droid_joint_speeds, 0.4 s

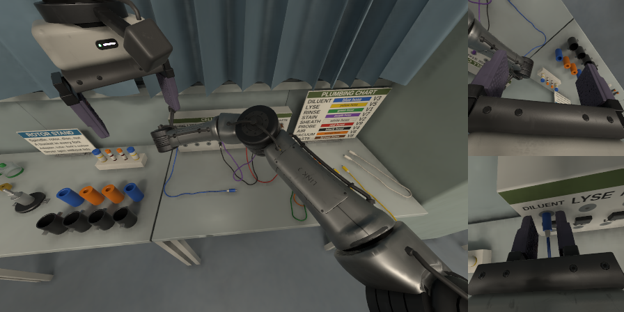R joints 100 13 -124 59 49 -64 -78, 795 -218 169, 72 -49 -49, -57 -82 -1, 27. L joints 137 -2 -106 63 139 -98 62, 471 -76 477, 0 0 -100, 0 100 0, 94. Torso joints 255. Base. Camera 220 -51 604, 51 -44 -74, -65 -76 0

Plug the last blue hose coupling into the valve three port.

[0.12, 0.07, 0.07, 0.51, 0.10, -0.62, 0.41, 0.71, 0.00, 0.00, 0.00, 0.00, 0.00, 0.00, 0.00, 0.00, 0.000, 0.000, 0.000, 0.000]
